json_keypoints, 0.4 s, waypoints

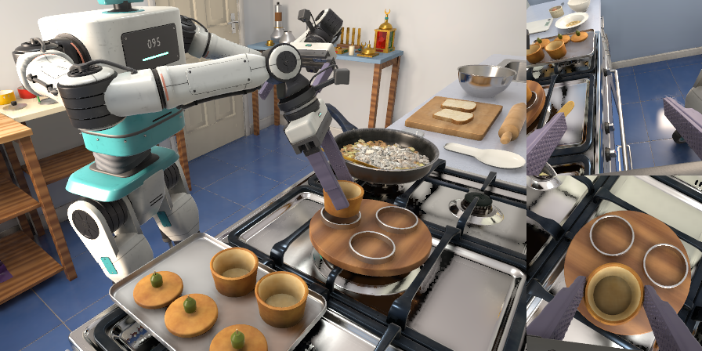R 678 -161 126, 46 6 -88, 13 -99 0, 75. L 460 91 216, -17 -80 -57, -97 24 -5, 128. Base. Camera 811 -785 493, -38 80 -47, 91 42 -3
{"right": {"points": [621.8, -168.0, 232.5, 671.6, -114.1, 126.4, 683.6, -208.2, 126.6]}, "left": {"points": [481.0, 188.0, 284.5, 388.7, 109.3, 212.7, 532.2, 73.6, 219.9]}, "base": [0.0, 0.0, 0.000]}

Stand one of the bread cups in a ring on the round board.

{"right": {"points": [620.8, -169.1, 213.0, 670.7, -115.6, 106.9, 682.6, -208.8, 107.1]}, "left": {"points": [481.0, 188.0, 284.4, 388.7, 109.3, 212.6, 532.2, 73.6, 219.9]}, "base": [0.2, -0.1, 0.000]}
